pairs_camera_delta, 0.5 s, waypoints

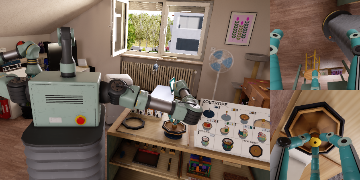R 261 205 1233, -6 94 34, 15 -33 93, 24, tips 0 -20 146, 18 10 146, -16 10 146. L -615 -15 1179, -6 94 34, 99 2 11, 142, tips 0 82 147, 71 -41 147, -71 -41 147. Base. Camera 1588, 6 -94 -34

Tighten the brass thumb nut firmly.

R: position x=+0 y=+0 z=+0 rotation rx=+3.9 ry=-61.0 rz=-22.6 grip=+10 thumb thumb_x=+0 thumb_y=-5 thumb_z=+0 index index_x=+4 index_y=+2 index_z=+0 middle middle_x=-4 middle_y=+3 middle_z=+0 | L: position x=+0 y=+0 z=+0 rotation rx=+0.0 ry=+0.0 rz=-0.1 | base forward=+0 left=+0 turn_left=+0.0
